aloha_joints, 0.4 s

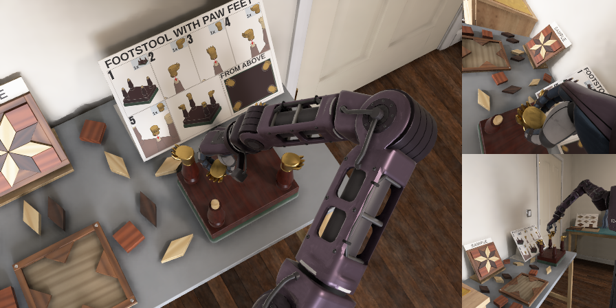R joints 43 125 -86 117 99 -19 8, 226 -490 274, -11 11 -99, 95 -28 -14, 26, tips 12 19 104, 20 58 105, 5 58 105, -8 35 47, -18 35 43. Torso joints 811. Base. Camera 122 -52 1314, 7 -41 -91, -99 -16 -1
[0.753, 2.178, -1.495, 2.050, 1.735, -0.324, 0.144, 0.32, 0.012, 0.019, 0.104, 0.020, 0.058, 0.105, 0.005, 0.058, 0.105, -0.008, 0.035, 0.047, -0.018, 0.035, 0.043, 0.811, 0.000, 0.000, 0.000]

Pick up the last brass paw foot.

[0.753, 2.169, -1.491, 2.041, 1.736, -0.326, 0.145, 0.14, 0.015, 0.038, 0.099, 0.019, 0.048, 0.102, 0.005, 0.049, 0.102, -0.008, 0.036, 0.047, -0.018, 0.035, 0.043, 0.811, -0.023, 0.012, 0.032]
